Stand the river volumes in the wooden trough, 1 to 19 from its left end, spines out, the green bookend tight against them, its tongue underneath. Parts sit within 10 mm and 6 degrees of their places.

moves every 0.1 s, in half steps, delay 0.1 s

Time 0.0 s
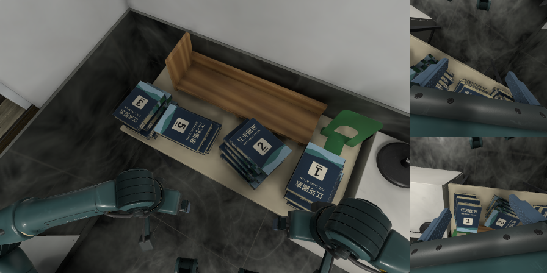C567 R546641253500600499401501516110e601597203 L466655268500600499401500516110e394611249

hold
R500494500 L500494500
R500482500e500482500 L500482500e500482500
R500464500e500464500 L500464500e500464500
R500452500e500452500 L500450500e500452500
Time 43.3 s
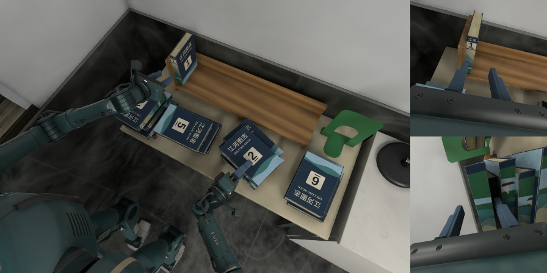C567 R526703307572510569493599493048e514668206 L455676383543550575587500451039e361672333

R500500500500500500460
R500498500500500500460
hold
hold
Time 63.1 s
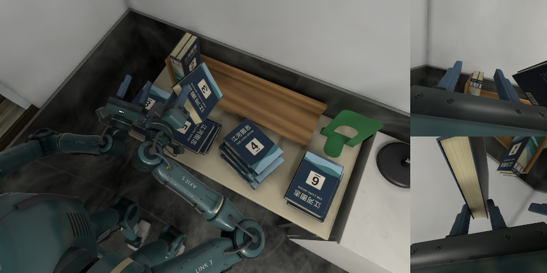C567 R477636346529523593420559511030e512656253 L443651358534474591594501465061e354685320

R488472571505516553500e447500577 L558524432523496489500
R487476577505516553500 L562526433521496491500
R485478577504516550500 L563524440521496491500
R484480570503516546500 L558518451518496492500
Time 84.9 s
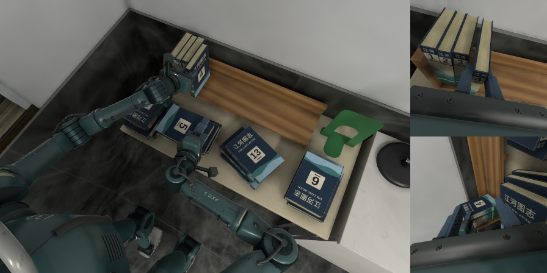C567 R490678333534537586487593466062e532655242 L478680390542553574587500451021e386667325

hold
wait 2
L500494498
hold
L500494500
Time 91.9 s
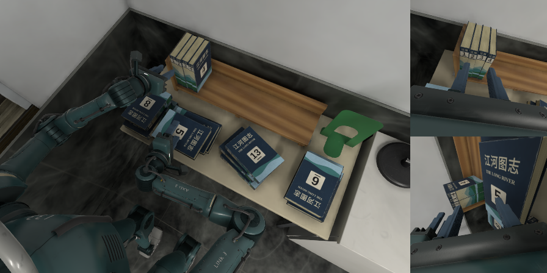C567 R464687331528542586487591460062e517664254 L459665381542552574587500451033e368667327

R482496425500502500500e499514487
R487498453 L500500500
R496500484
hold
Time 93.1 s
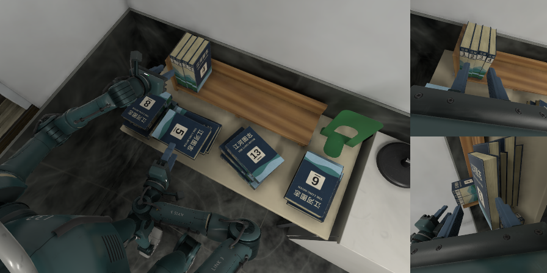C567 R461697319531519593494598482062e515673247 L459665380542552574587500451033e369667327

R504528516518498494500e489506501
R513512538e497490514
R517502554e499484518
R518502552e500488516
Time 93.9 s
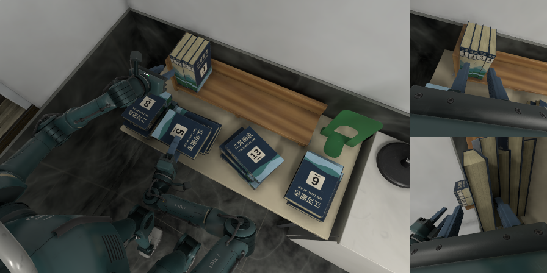C567 R465701330531511595496599490062e513672250 L459665380542552574587500451033e368667327

R500500500500500500460
R500500500500500500460
R498500500500500500460
R500498500500500500460
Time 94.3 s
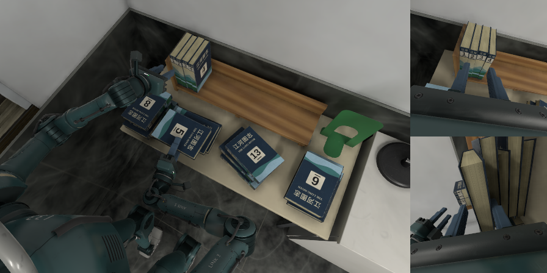C567 R465702330531511595496599490039e513672250 L459665380542552574587500451033e368667327

R500498500500500500466
hold
hold
hold
hold
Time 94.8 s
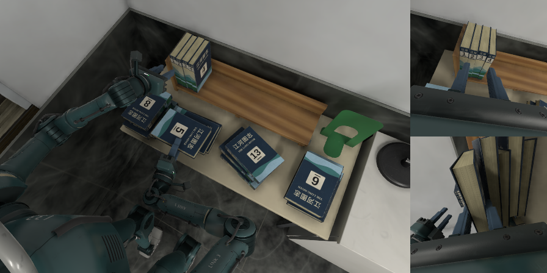C567 R465701330531510595496599491026e513672250 L459665380542552574587500451033e368667327

R502476507
R510454517500500498500
R528444544510500492500
R543454560518500484500e512468519
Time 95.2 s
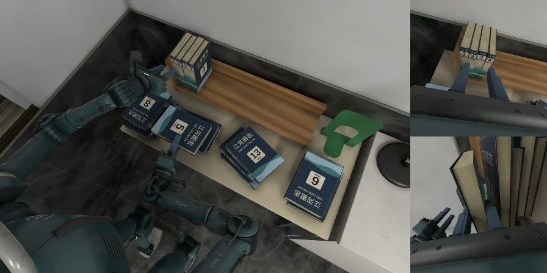C567 R467695334531509595498600491026e515669251 L459665380542552574587500451033e368667327

R548458545518500471500e516466517
R538462512510500459500e523466508 L500500498504502501528
R534464486503500449500 L505494487516516502500
R531462477502502443500 L511492474531532502500
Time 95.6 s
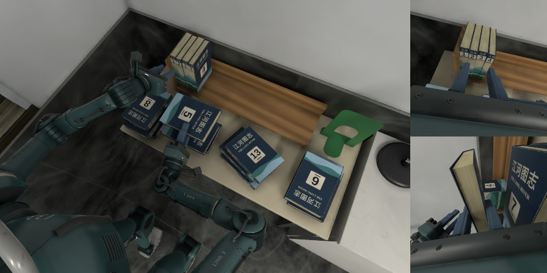C567 R476687338530494595524597498026e520662253 L460665380545549575585503447042e367667327

R529464474500502442500 L513492466536540503500
R527466474500502442500 L516492463538542503500
R529466474500502442500e531460493 L516490461539542502500
R529470474500502442500e529458493 L514492460539542502500
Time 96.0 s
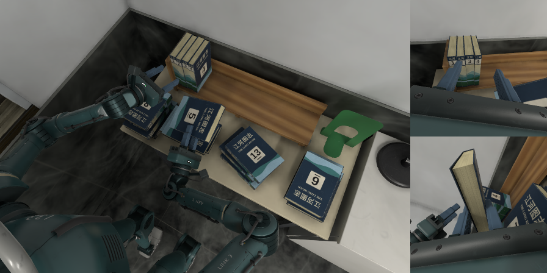C567 R482681333526483595562579497026e526654251 L463663372565531569566521428061e355667325

R529470474500502442500e530458489 L514492460538542503500
R527474474500502442500 L514492460538542503500
R528478472500502442500e530476470 L514492460539542502500
R527482474500502442500e533490453 L513492458539542502500e466468506
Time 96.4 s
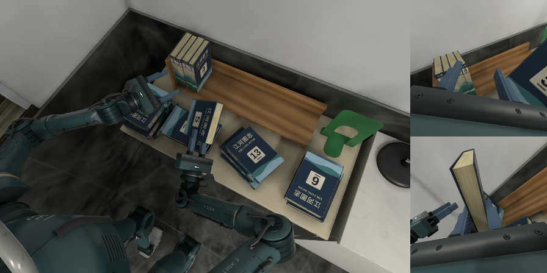C567 R487676327518474595589546496026e533647248 L466662364583515553543543421061e346664324

R527486474500502442500e533498442 L513494458538542503500e470456513
R527486474500502442500e531496442 L511494457538542503500e478458513
R525490473500502442500e528490445 L511496457538542503500e485468511
R525492473500502444500e527490443 L509496455538542503500e493474511
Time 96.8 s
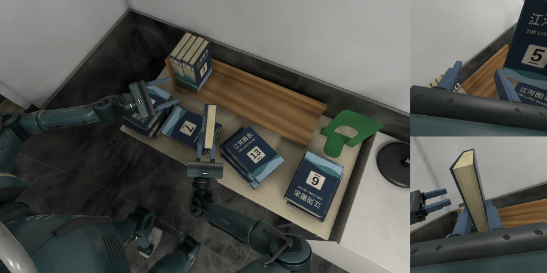C567 R492673323508471595599511495026e538646238 L468661357594506532521562425061e342658326

R527494474500502444500e524492436 L509498455538542503500e499480510
R527494474500502442500e524486438 L507500456538542503500
R527494474500502442500e520486439 L507500456536542503500
R525492473500502442500e517482440 L507498456536542503500
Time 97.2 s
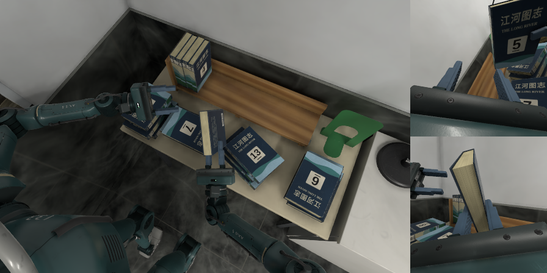C567 R498673316494471596593465495026e545642223 L470660347600503500497583445061e342653328

R528494472500502444500e514480444 L507500454538542503500e520498509
R528494472500502444500e511482441 L505500456538542503500
R527496474500502444500 L505502456536542503500
R527494474500502442500 L504500458536542503500
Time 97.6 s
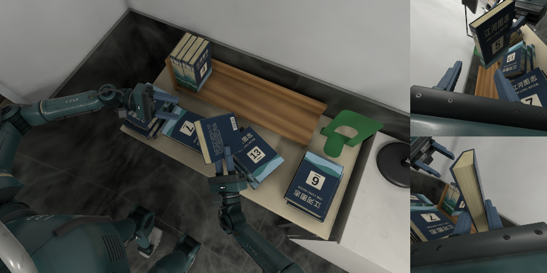C567 R503672311486476596575434495026e547639213 L471660338597508475484594469061e345653330

R527494474502502443500 L507504456536540503500
R527496474502502445500e501484440 L513506458534536503500
R527496474500502444500e498482442 L532510454526528502500
R527496474499502446500e497480448 L547512454516518500500
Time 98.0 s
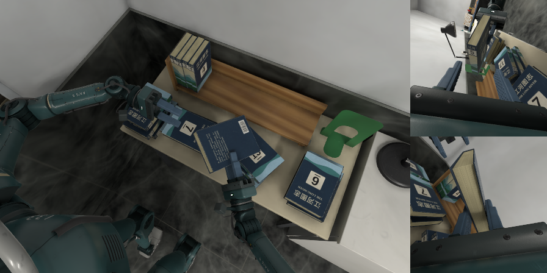C567 R510672305477486596537407496026e548633198 L474661329586520452478598501061e355650334

R518496484500500467500 L535510468508510500500
R505498495501500488500 L513502489
hold
R498498501504500501500
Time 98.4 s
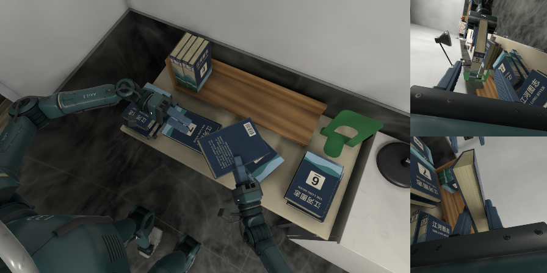C567 R512671303475491596521402496026e547631194 L479663324583522449478597505061e360650335

hold
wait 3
R500496500
R499496498
hold
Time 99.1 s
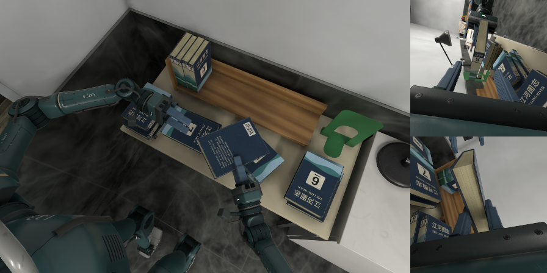C567 R512671303475490596522403495026e547632195 L479663324583521449478597505061e360650335

R498496500 L500500498
hold
hold
L527506484500502502500
L555510469498502501500
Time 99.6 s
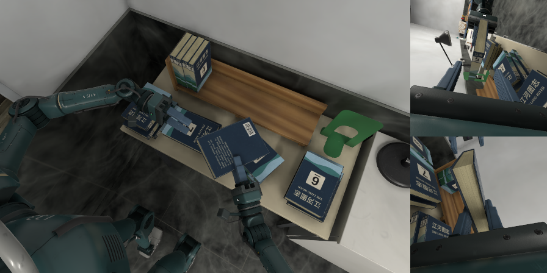C567 R512671303475490596522403495026e547632194 L481663323583522449478597505061e362651335

L566512461498502501500
L558512465
L552512468e548500500
L547510471
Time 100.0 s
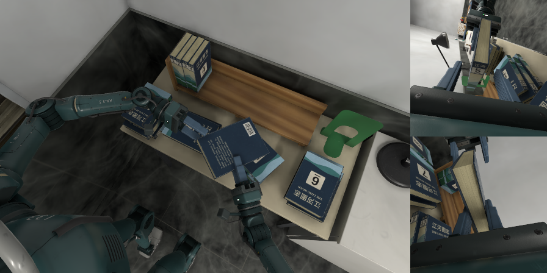C567 R512671303475490596522403495026e547632194 L492666317582522448477597504061e371652335

L528506480
hold
hold
R500498500 L500500500500500500460
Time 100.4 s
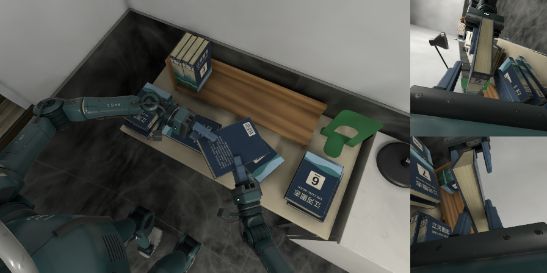C567 R512671303475490596522403495026e547631194 L497667313583522448477597504061e377652335

L500500500500500500460
L500500500500500500460
L498500500500500500460
L500500500500500500460
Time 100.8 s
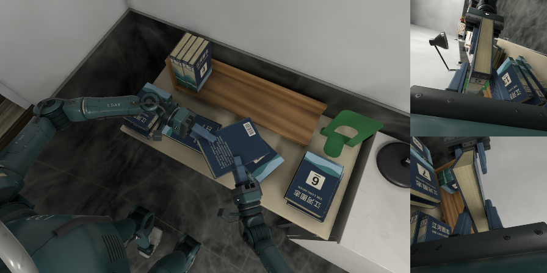C567 R512671303475490596522403495026e547632194 L497667313583522448477597504035e377652335

hold
hold
hold
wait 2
R498498500502500500512
